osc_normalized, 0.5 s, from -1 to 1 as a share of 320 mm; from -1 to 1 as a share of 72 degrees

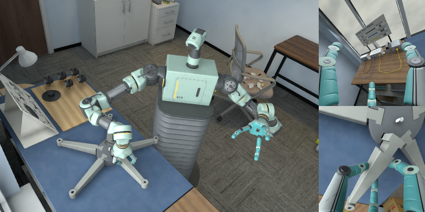R 432 -309 92, -10 2 -99, -69 72 8, 51, tips 0 -16 146, 32 28 147, -32 28 147. L 477 249 366, 88 -47 -8, -47 -88 -4, 142, tips 0 82 147, 71 -41 147, -71 -41 147. Base. Camera 1210 -233 1172, -75 6 -66, -3 99 12

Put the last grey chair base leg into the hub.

[-0.003, -0.002, -0.078, 0.014, -0.014, 0.001, 0.49, 0.000, 0.000, 0.000, 0.000, 0.000, 0.000, 0.000, 0.000, 0.000, 0.000, 0.000, 0.000, 0.000, 0.000, 0.000, -1.00, 0.000, 0.000, 0.000, 0.000, 0.000, 0.000, 0.000, 0.000, 0.000, 0.000, 0.000, 0.000]
